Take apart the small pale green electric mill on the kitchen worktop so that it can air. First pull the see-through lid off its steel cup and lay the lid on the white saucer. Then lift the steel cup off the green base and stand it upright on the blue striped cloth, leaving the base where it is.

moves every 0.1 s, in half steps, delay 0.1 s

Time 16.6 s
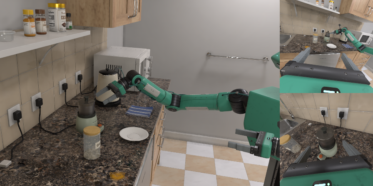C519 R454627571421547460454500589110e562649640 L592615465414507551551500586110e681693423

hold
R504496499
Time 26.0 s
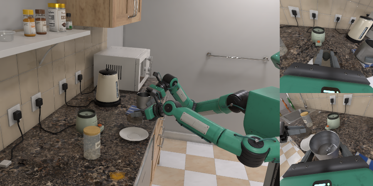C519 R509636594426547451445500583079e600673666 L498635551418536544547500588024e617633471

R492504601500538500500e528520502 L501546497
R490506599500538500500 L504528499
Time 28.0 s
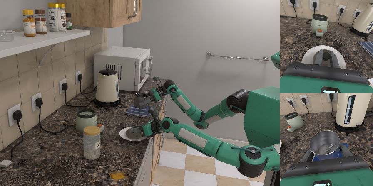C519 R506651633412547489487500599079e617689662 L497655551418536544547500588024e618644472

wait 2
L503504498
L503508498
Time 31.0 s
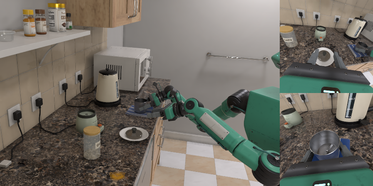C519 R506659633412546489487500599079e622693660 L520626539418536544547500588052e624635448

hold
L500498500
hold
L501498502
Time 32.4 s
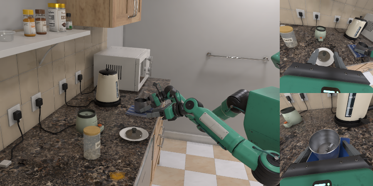C519 R507659633412547489487500599110e622693660 L519627539418536544547500588052e624635448

R545456505
R552448505e506486515
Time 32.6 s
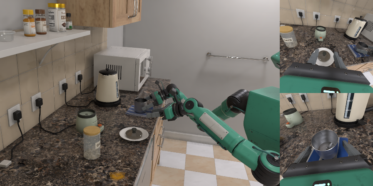C519 R511656634412547489487500599110e623693661 L519627539418536544547500588052e624635448

R555440506
R558428506
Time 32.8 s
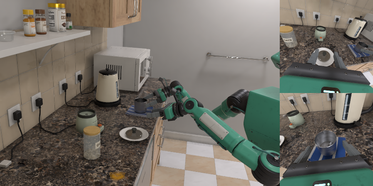C519 R516650634412547489487500599110e623692662 L519627539418536544547500588052e624635448

R559422508
R553426507
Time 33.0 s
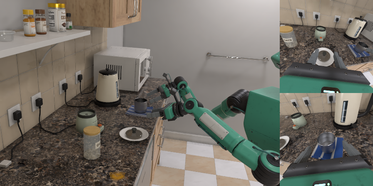C519 R522642635412547489487500599110e623690664 L519627539418536544547500588052e624635448

R543438507
R531456503
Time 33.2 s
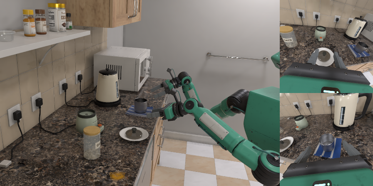C519 R527635635412547489487500599110e621687665 L519627539418536544547500588052e624635448

R520472501
R510486500
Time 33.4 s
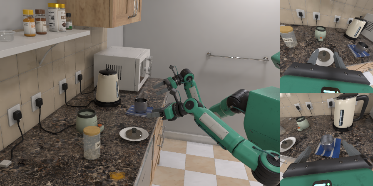C519 R530631636412547489487500599110e619685666 L519627539418536544547500588052e624635448

R506494501
hold
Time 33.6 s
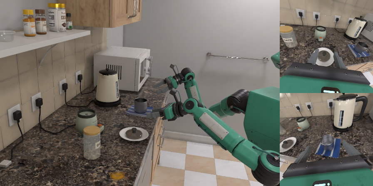C519 R530630636412547489487500599110e618684667 L519627539418536544547500588052e624635448

hold
hold
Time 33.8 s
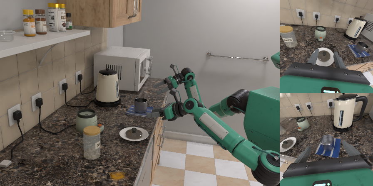C519 R530630636412547489487500599110e618684667 L519627539418536544547500588052e624635448

hold
hold
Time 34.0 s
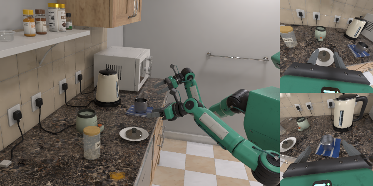C519 R530630636412547489487500599110e618684667 L519627539418536544547500588052e624635448

hold
hold
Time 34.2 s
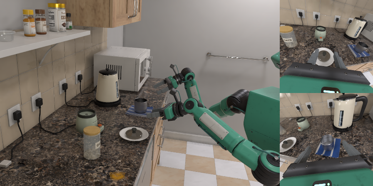C519 R530630636412547489487500599110e618684667 L519627539418536544547500588052e624635448

hold
hold
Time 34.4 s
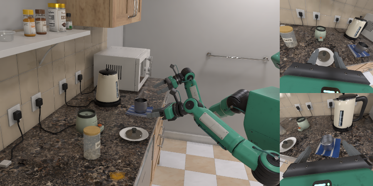C519 R530630636412547489487500599110e618684667 L519627539418536544547500588052e624635448

done
